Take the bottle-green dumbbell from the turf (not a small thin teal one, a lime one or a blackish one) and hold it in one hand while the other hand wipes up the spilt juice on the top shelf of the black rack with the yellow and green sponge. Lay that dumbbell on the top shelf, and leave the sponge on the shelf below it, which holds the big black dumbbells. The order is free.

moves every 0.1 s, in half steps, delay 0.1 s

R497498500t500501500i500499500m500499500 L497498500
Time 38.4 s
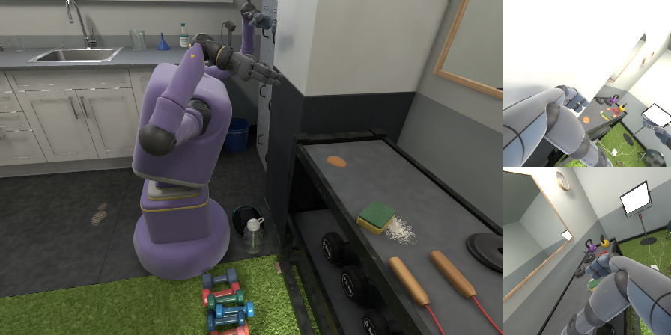C534 R515553440590535528526508404083t517489604i526592607m507592607e440589406 L513540572480529406402493519083t517511604i526408607m507408607e492594648

R500502503498498503500t500511501i500488500m500488500
R505508506494492508500
R512514511489486514500t500508501i500489500m500489500
R517520515487484520500t500504500i500496500m500496500
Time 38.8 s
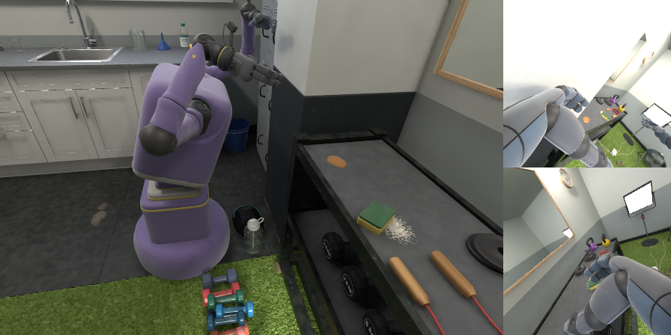C534 R516555441587539530530506405068t517498605i526582607m507582607e440589405 L513540572480529406402493519083t517511604i526408607m507408607e492594648

R519526519485480524500t500505501i500498500m500499500
R519528519485478524500t500511501i500495500m500498500
R520532517485478524500t500501500i500499500m500499500
R520532517483478523500
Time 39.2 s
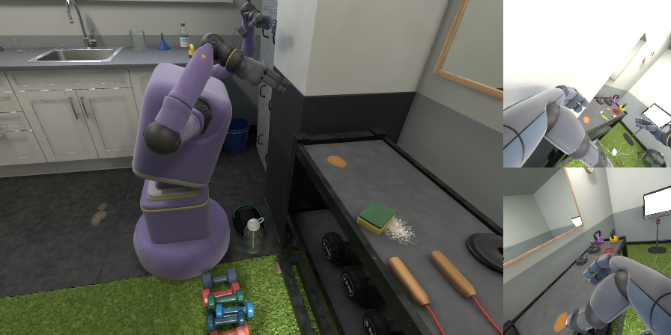C534 R520561444573557537543502410057t517505606i526578607m507578607e443588406 L513540572480529406402493519083t517511604i526408607m507408607e492594648

R518536516483476523500i500501500m500501500
R518538516485476524500
R517540515485476524500
R515542513485476524500
